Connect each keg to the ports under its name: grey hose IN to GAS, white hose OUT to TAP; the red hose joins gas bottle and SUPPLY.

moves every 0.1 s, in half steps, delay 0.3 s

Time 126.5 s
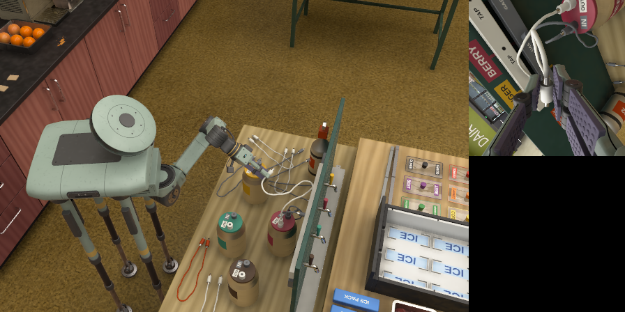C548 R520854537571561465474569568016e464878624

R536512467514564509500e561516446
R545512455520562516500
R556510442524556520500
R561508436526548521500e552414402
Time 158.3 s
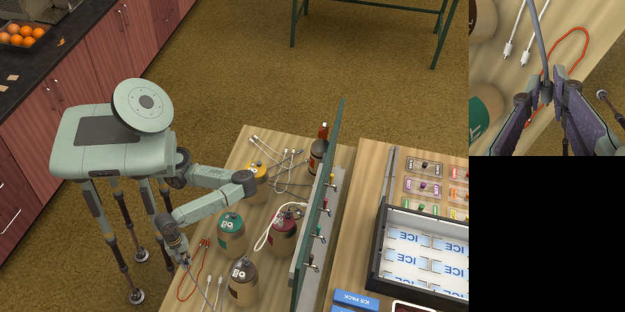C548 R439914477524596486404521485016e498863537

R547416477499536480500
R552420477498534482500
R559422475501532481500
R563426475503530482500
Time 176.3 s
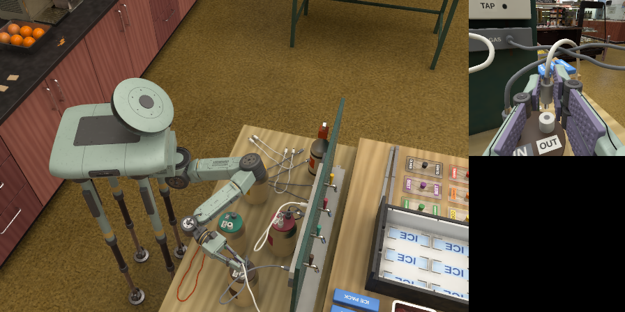C548 R493886457577508437437500422016e508868559

hold
hold
hold
hold
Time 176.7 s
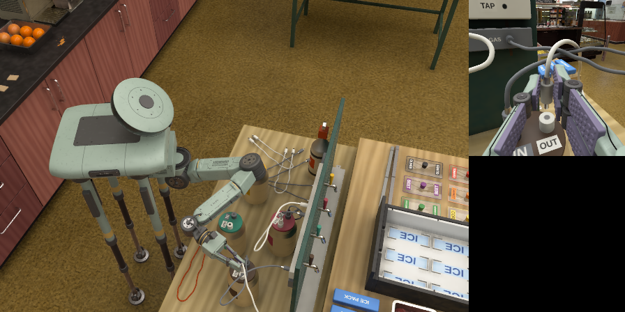C548 R493886457577508437437500422016e508868559

hold
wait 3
R500506500
R500512500
R498516499
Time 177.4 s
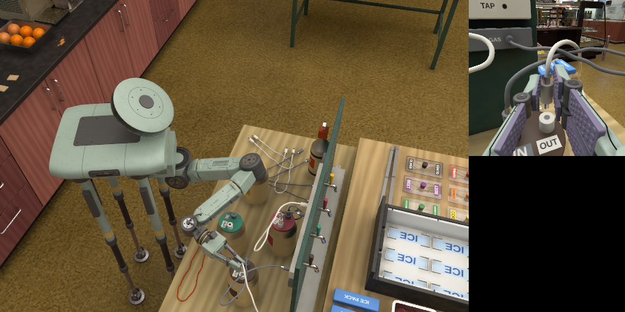C548 R493886457577508437437500422016e508868559

R498518499
R500520500
R500518500
R500512500
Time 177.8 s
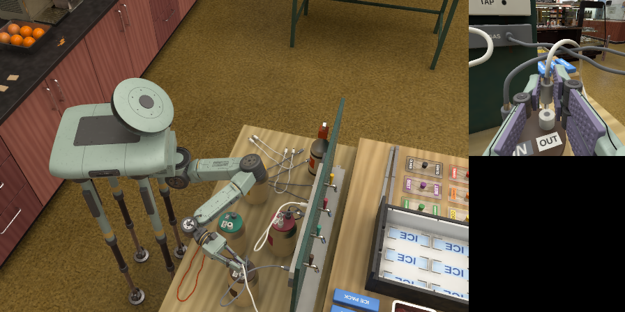C548 R492888457577508437437500422016e508870558

R500508500
R500506500
hold
hold
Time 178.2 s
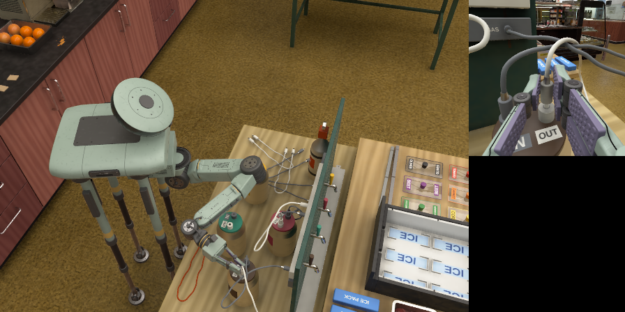C548 R492891457577508437437500422016e509871557

R500510500501500503500
R502514501503500503500
R503520499504500506500
R503526499506500507500
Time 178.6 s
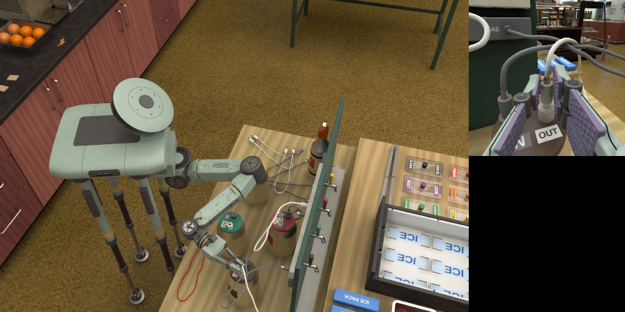C548 R492892457578507437437500422016e509871557

R503528497506500507500
R503532497508500507500
R503536497
R503536497508502507500
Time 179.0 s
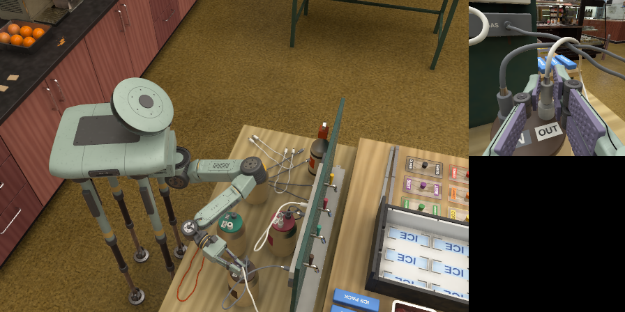C548 R493893457578509437437499422016e509873557

hold
hold
R501512498505500504500e499494502
R500498500500500500500
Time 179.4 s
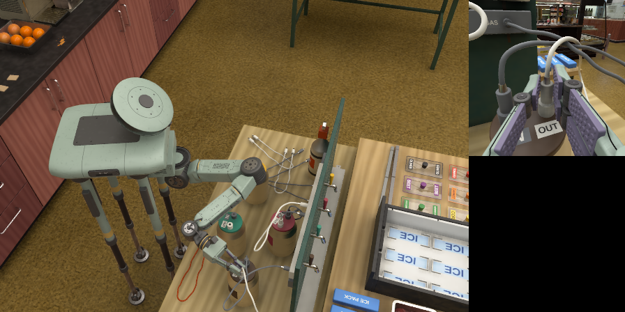C548 R493894457577509437437499422016e509873557

R499496502
R499494502
hold
hold
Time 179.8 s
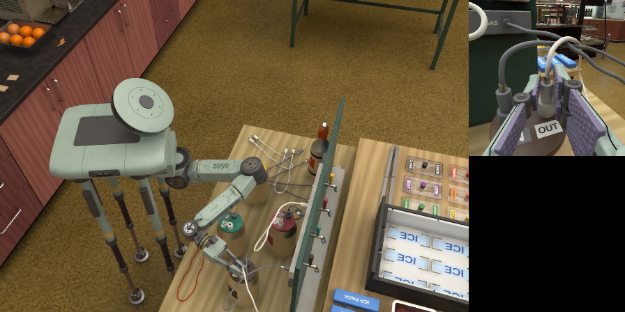C548 R493894457577509437437499422016e509872557

R500498500500500500518
R501500498
hold
R500504500
R495500507
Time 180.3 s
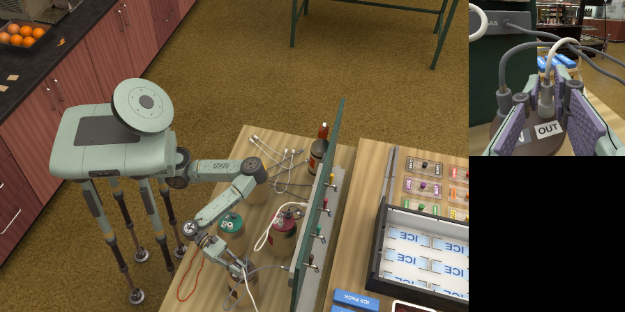C548 R493894457577509437437499422023e509872557

R487498512
R481496516
R478494517
R482494514
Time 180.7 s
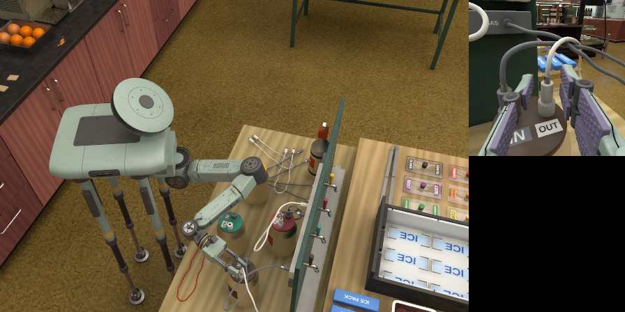C548 R492894458577509437437499422034e509872557

R485498511
hold
R497500501
hold
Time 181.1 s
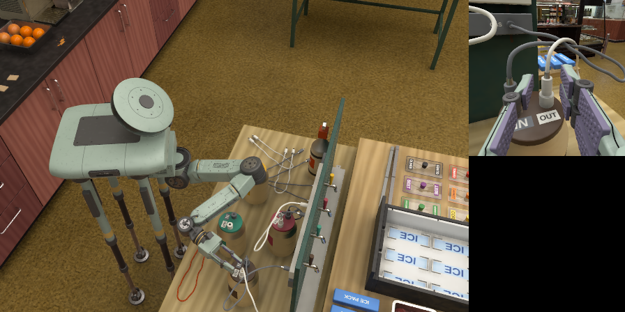C548 R487893461577509437437499422034e508871556

hold
R490492509503500503500
R478482519505500508500
R468470526511500515500
R468460528514502518500e492468516
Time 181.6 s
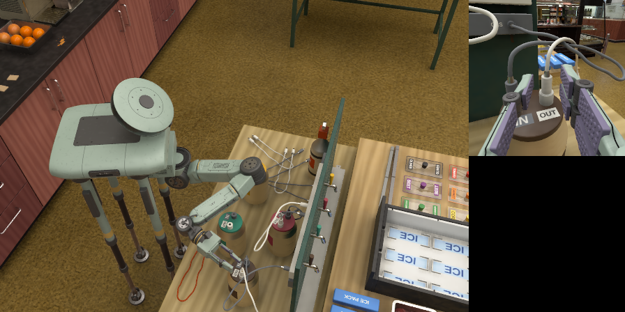C548 R487893461577510437437499422034e508871556

R477456521516504519500e489454528
R484458513514506518516e496470528
R493470506511506517500e501492520
R500482500508504512500
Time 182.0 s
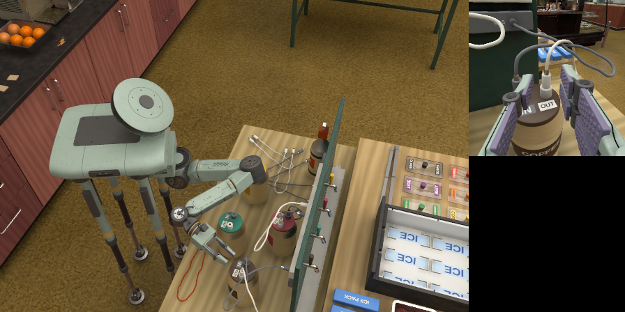C548 R480885467575524438436499423034e507865560

R501490498504502506500
hold
hold
hold
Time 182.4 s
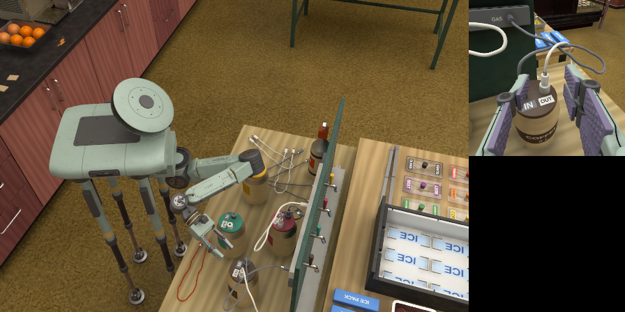C548 R479879468569537437433498425050e507864562

B497499500
B489498500
B477496500
B465494500
B454492500
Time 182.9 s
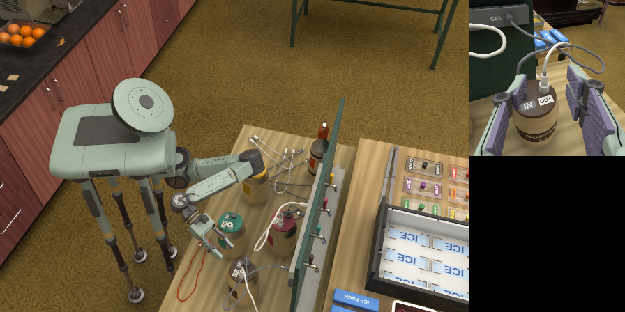C548 R478879468569537437433497425050e506864562

B446491500
B441490500
B438490500
B436489500
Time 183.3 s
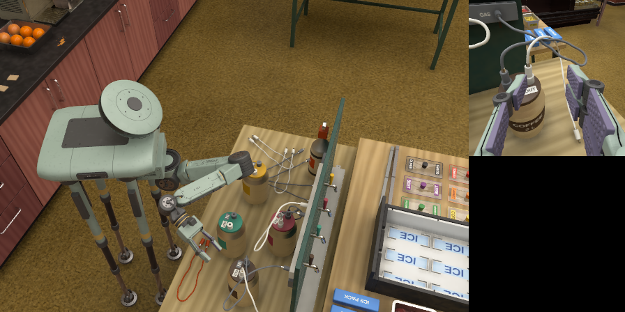C548 R462879464569537437433497425050e487864558

B439490500
B441490500
B448491500
B457493500
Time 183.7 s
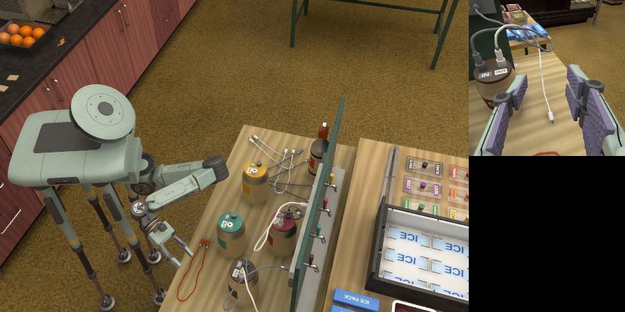C548 R434879459569537437433498425050e459864552

B466494500
B477496500
B489498500
hold
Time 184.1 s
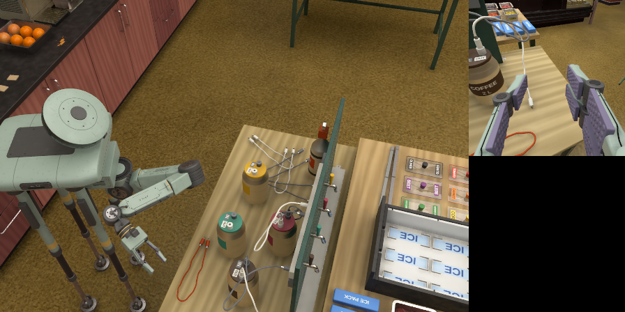C548 R413879454569537437434498425050e440864548

hold
hold
hold
hold
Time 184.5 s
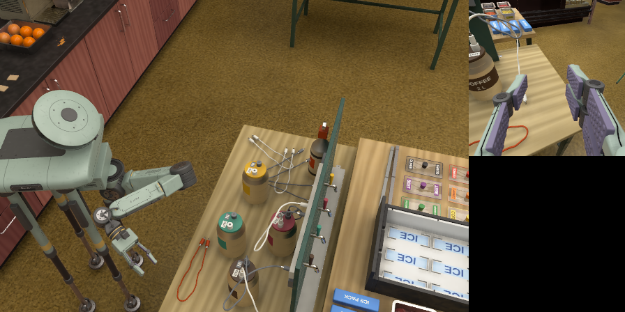C548 R409879453569537438434498425050e437864547

hold
R508492495508502512500
R520488488517504524500
R542510480521500534500
R560540472524494539500
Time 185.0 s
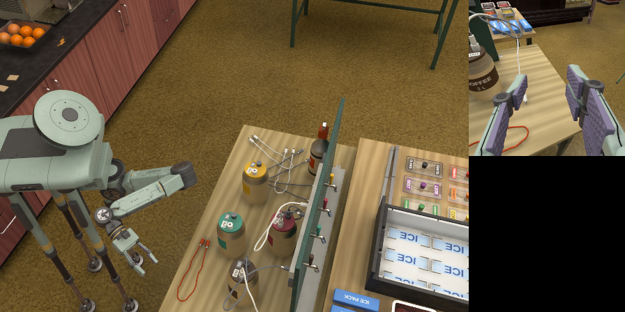C548 R409879453568538438433498426050e437865548

R566566467521490534500
R564582473517488528500
R560590478515488523500
R561596480516488521500e511554489
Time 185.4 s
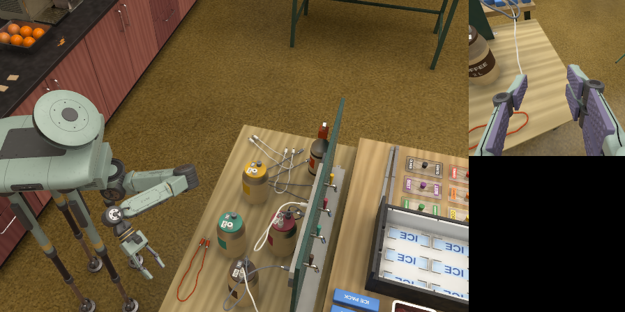C548 R419884448556564447436492423050e440872547

R563596481516488521500
R564598484516488521500
R563596486516490519500
R563594486519492518500
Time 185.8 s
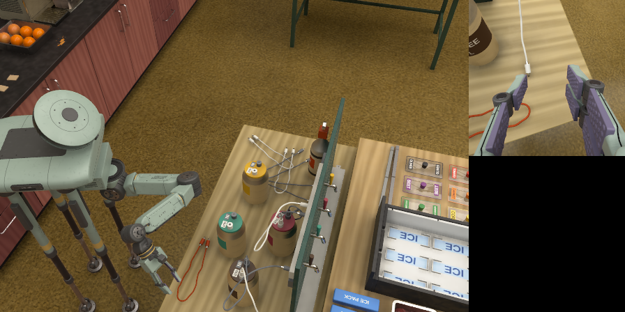C548 R433904443547579461445492417050e442883544

R559582486519496518500
R556570489518498515500
R540550492513500511500
R526534495508500507500
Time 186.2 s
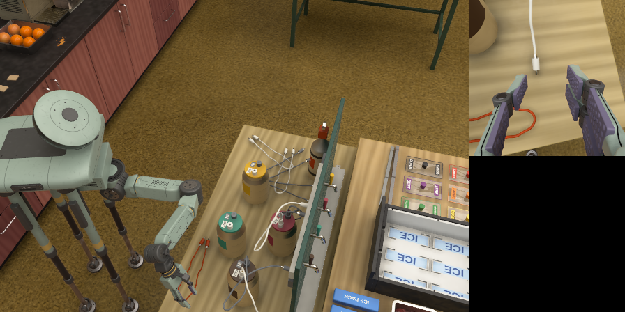C548 R447924440537590476452496412050e442892540

R514518497505500504500
hold
hold
hold
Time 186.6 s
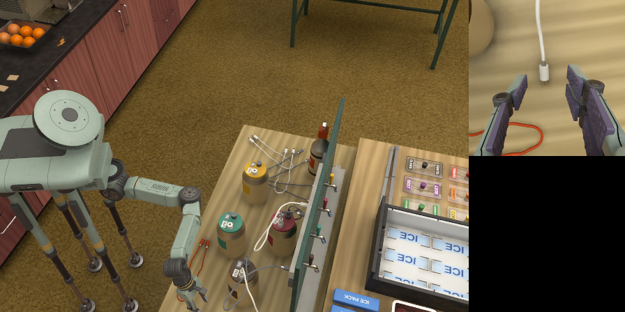C548 R455935438529594484453500412050e441894536

hold
hold
R510518497503496508477
R519538494509492516500
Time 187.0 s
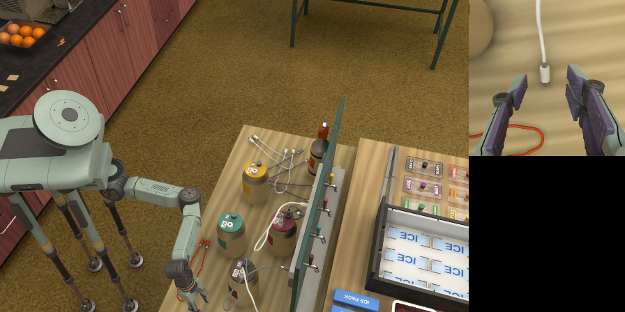C548 R455935438529595485453500412050e441894536

R523554491509492516500
R520556493506494511500
R515546495
R508532497499500502500
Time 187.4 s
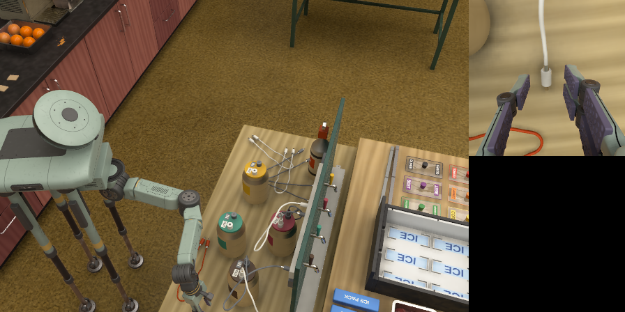C548 R458942437521597490457500410036e440897532

R503518499
R502510501
hold
hold
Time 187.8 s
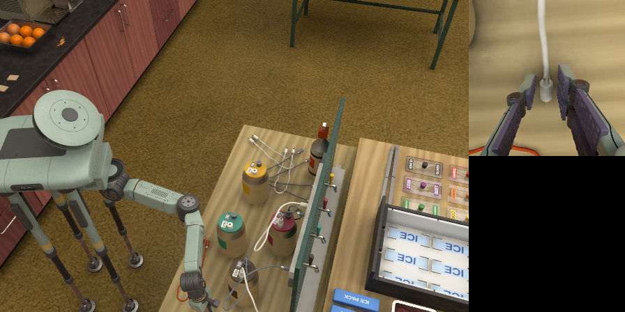C548 R460949436518598492458500409027e439901530

R500500500500500500473
hold
hold
hold
hold
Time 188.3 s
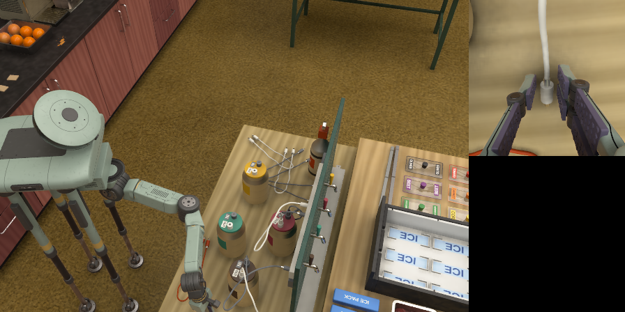C548 R461950436518598491458500409025e439901531

hold
hold
hold
hold
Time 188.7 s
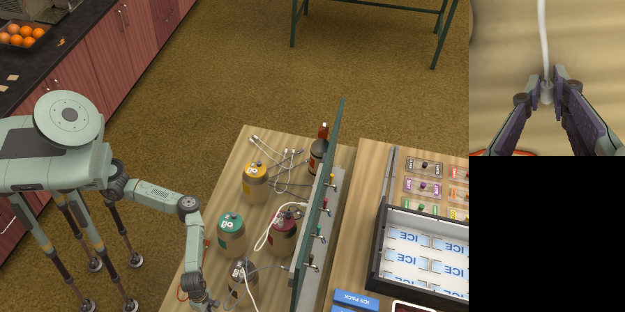C548 R461950436518598491458500409016e439901531

R498488499
R497474501e500494496
R495454502500504500500
R492440503502510501500
R494432500508528501500
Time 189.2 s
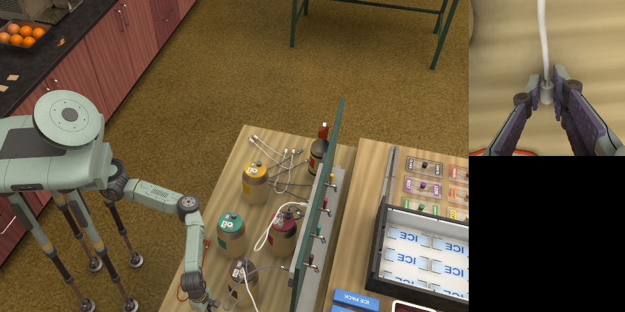C548 R460948436518598491458500409016e439900530

R498432495515546501500
R498428493517554500500
R496424494515552499500
R496420494516552498500
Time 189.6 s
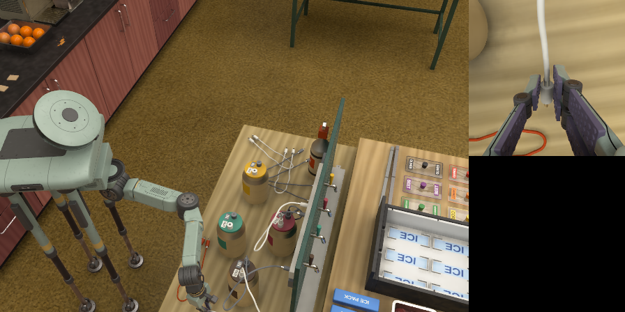C548 R459935436516598493444503417016e438892528

R495420496517552496500
R495422496517550494500e469436475
R493420495515550493500
R493420495515550493500
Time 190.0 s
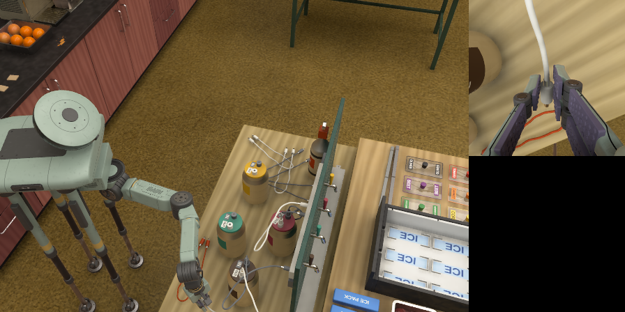C548 R458918435515599499417512446016e433881521

R494422498514550490500
R494422498513548488500
R494422500514550486500
R494424500514550486500
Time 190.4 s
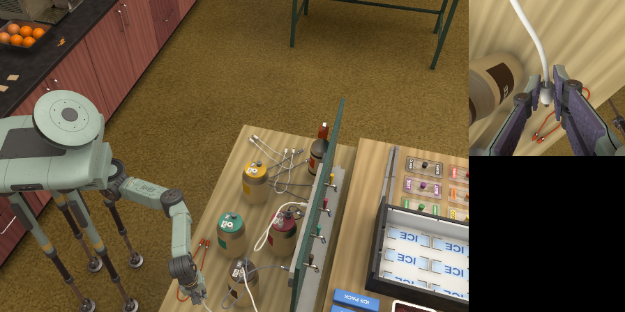C548 R457901434520598504404521483016e426869516

R493428502512548485500
R493428502510548485500
R494428504509548482500e494470517
R494432504507548481500e501474524
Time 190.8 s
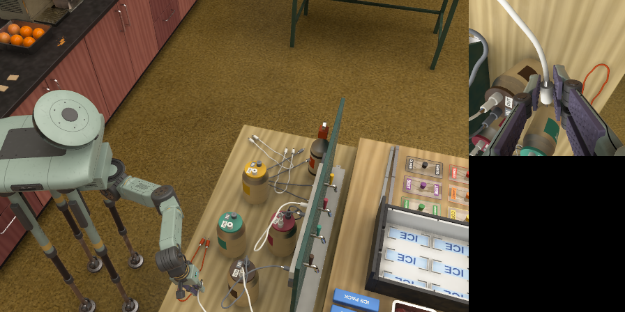C548 R455884434531595503407530521016e420859514

R495434507505548482500e505472532
R495434509505548482500
R496438509503548482500
R496442509501546481500
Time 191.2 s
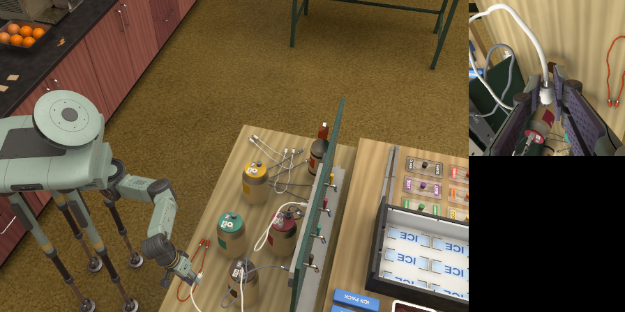C548 R454869435544590496426539555016e420853520

R498444512500546483500e517490549
R498446516498548482500e526504549
R501452520498548484500e535520550
R501458524498548484500e535520554
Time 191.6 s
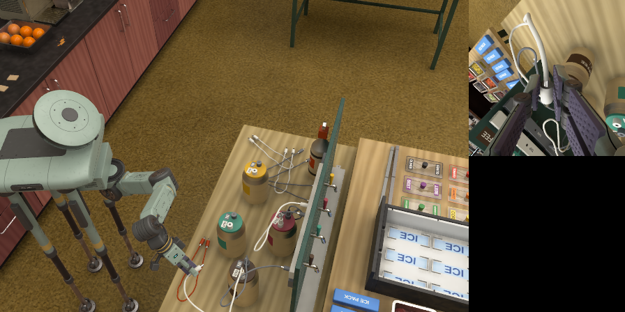C548 R453855437552583480456546577016e422848530

R505464527497546486500e531518559
R505474532496542488500
R508484535497536490500
R508492531500528494500
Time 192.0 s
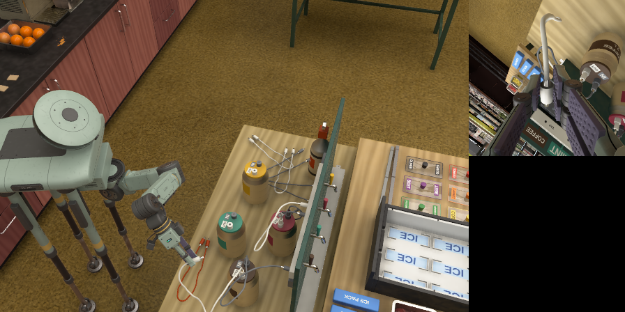C548 R453845442551576460492551586016e429852542

R508498524501522498500
R503500514
R500502504500502500500
hold
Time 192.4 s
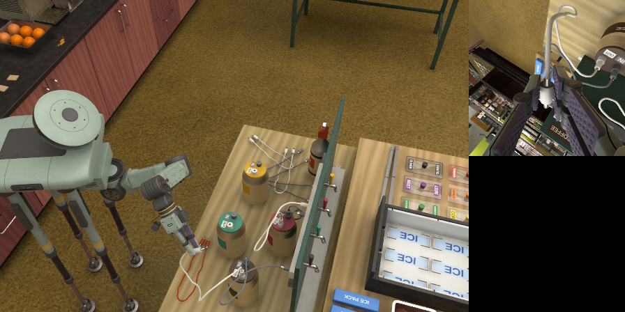C548 R454842449544572446517552584015e434856552

hold
hold
hold
hold
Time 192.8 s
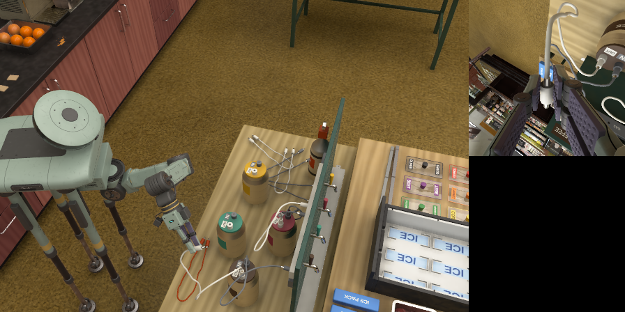C548 R455842450543572445520552583015e434856552

hold
B504498500
B512493500
B523486500
B534479500
B543474500
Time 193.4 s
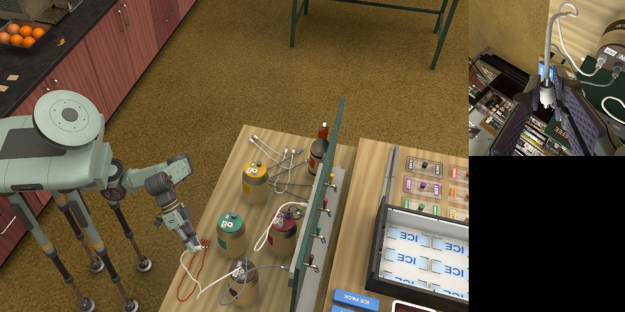C548 R455841450543572445520552583015e436856551

R503502499 B549470500
B553467500
B553468500
B551469500
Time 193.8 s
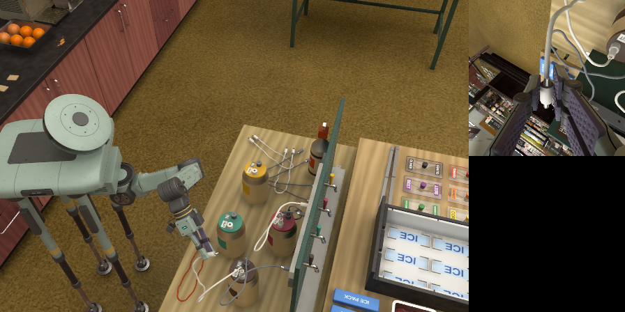C548 R472842441543572445520552583015e454856541

B546472500
B538476500
B529482500
B519489500
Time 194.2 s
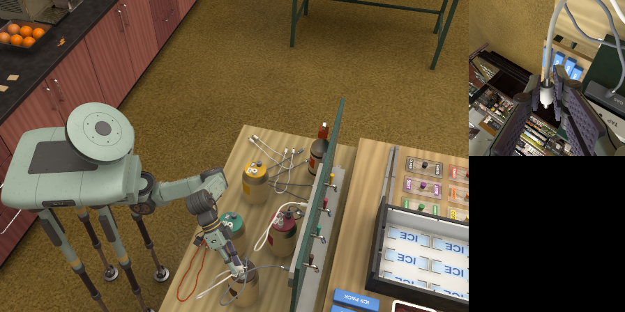C548 R496842428542572445520552583015e477856529

B507496500
hold
hold
hold
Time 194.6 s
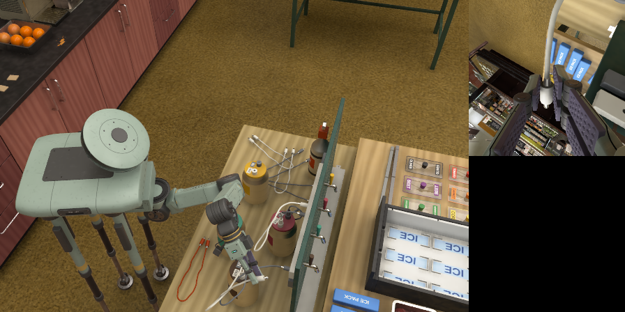C548 R508842421542572445520552583015e486856523

hold
hold
hold
hold
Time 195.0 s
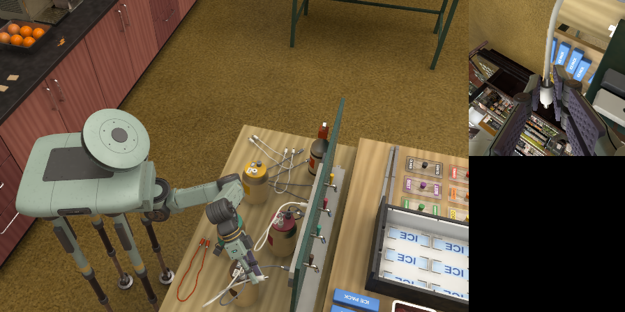C548 R507842421543572445520552583015e486856524

hold
hold
R500500504500502500500
R508506524503510499500
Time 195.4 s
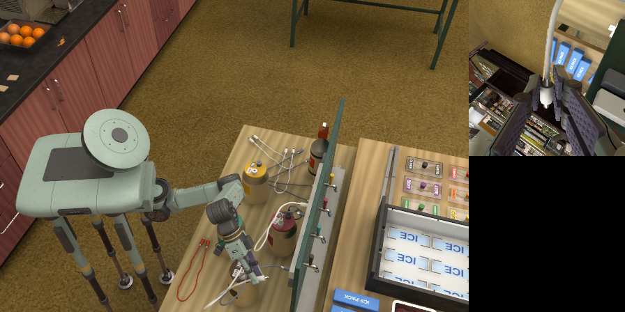C548 R507842421543572445520552583015e486856524

R516514549506520500500
R525528574513522505500
R534538590520518510500
R541544595524512516500e511522538
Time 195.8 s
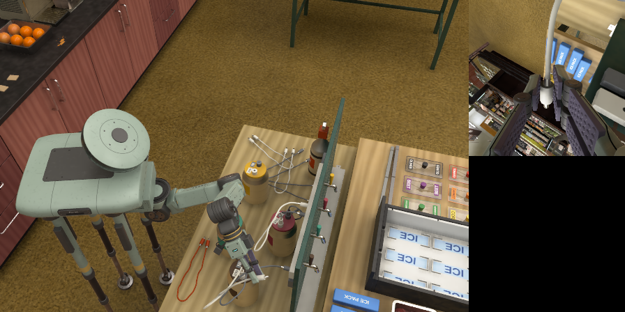C548 R508843425540572444525550583015e488859528

R543544589527506519500
R544546570526502521500
R545544551521502519500e496490516
R539538528513504511500e498494512
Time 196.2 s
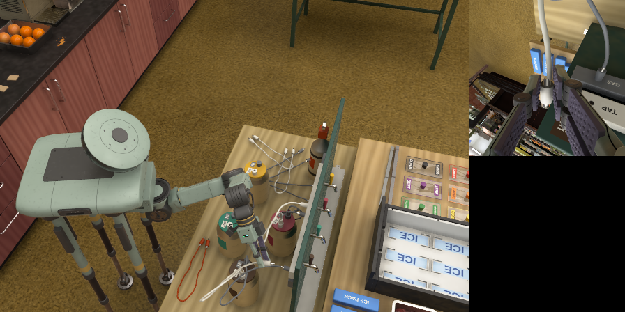C548 R515851444527583451531541586015e490864538

R527528508506504507500e500500500
R512516496e502504494
R503504497500502500500
hold
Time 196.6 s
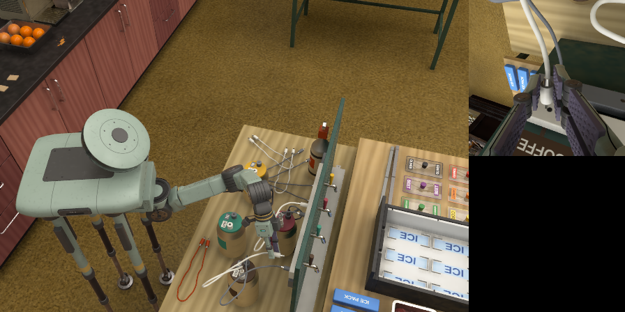C548 R524860453516591461529533590015e490864540

hold
hold
R500500500
hold
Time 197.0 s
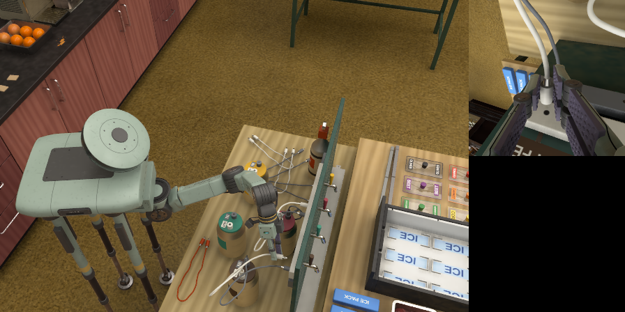C548 R525861453515591462530533590015e490864540

R499500502
hold
hold
hold
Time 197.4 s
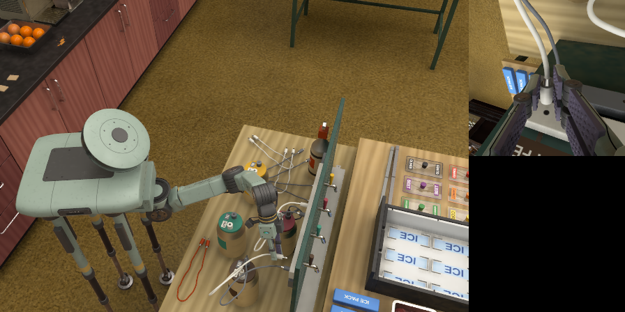C548 R525861453515591462530533590015e490864540

hold
hold
hold
R505502498502500501500
